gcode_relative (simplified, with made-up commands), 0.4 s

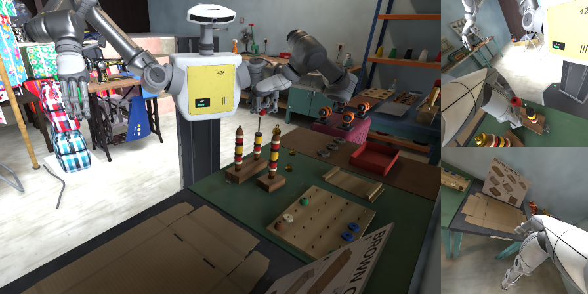R 424 -473 1079, 0 0 -100, 100 0 0, 104, tips 9 -10 133, 25 112 135, 7 113 135, -11 113 131. L 473 63 1024, -21 7 -97, 31 95 0, 10, tips 17 -32 122, 18 -69 124, 7 -47 71, -11 -45 63. Base. Camera 1205 -360 1305, -84 31 -44, 34 94 1

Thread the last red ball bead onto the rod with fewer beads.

T2 G91 G1 X-4.9 Y0.8 Z-0.9 A0.0 B0.0 C0.0 S0.0
T2 M100 (middle) 0.0 0.0 1.2
T2 M100 (ring) 0.0 0.8 1.3
